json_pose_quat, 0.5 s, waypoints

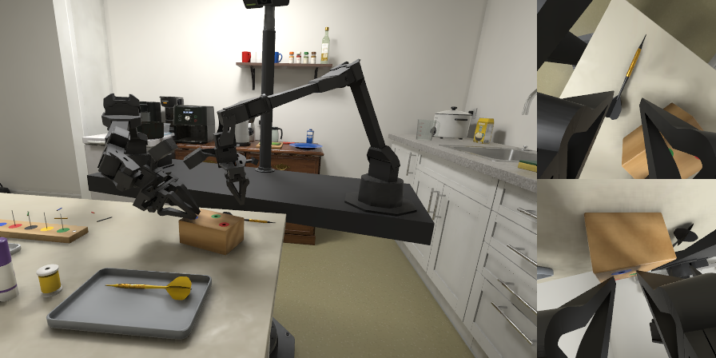R 460 59 69, -23 83 -50, -96 -27 0, 26. L 344 117 71, -11 12 -99, 86 50 -4, 32. Camera 962 388 303, -92 -29 -26, -31 95 3
{"right": {"position": [0.460, 0.059, 0.069], "rotation": [0.303, -0.690, 0.524, 0.396], "gripper": 0.026}, "left": {"position": [0.344, 0.117, 0.071], "rotation": [0.078, -0.499, -0.863, -0.024], "gripper": 0.032}}

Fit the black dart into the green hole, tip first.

{"right": {"rotation": [0.302, -0.690, 0.525, 0.396], "gripper": 0.027}, "left": {"position": [0.335, 0.117, 0.058], "rotation": [0.082, -0.568, -0.817, -0.053]}}
